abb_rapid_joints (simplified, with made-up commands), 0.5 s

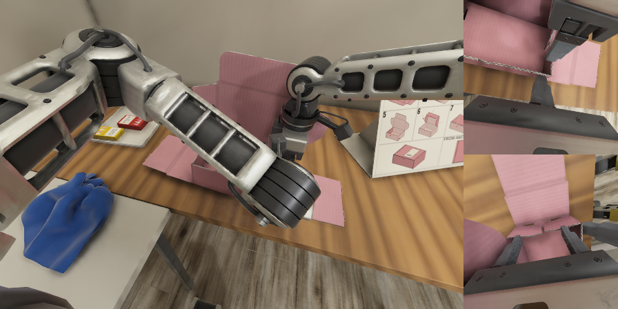R joints 105 14 -114 87 -73 71 -19, 454 -29 85, -1 1 -100, -100 6 1, 78. L joints 94 10 -106 124 -125 87 -65, 361 -14 71, 53 -3 -85, -7 -100 0, 0. Torso joints 336. Base. Head 14 45. Camera 118 20 432, 69 17 -71, 24 -97 0
T_ROB_R: MoveAbsJ [105.1,14.1,-113.6,87.4,-72.5,71.4,-19.5], v10, fine, tool0;
T_ROB_R: g_MoveTo 78.1;
T_ROB_L: MoveAbsJ [94.1,10.0,-106.2,123.7,-125.1,87.5,-65.3], v10, fine, tool0;
T_ROB_L: g_MoveTo 0.0;
Set_torso [336.2];
Set_base [0.0,0.0,0.0];
Set_head [14.0,45.0];

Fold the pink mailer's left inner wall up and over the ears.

T_ROB_R: MoveAbsJ [103.8,13.8,-115.0,87.3,-74.4,69.8,-18.7], v20, fine, tool0;
T_ROB_R: g_MoveTo 70.0;
T_ROB_L: MoveAbsJ [96.4,23.0,-107.1,136.1,-123.4,86.4,-66.5], v150, fine, tool0;
Set_base [-0.2,0.0,0.0];
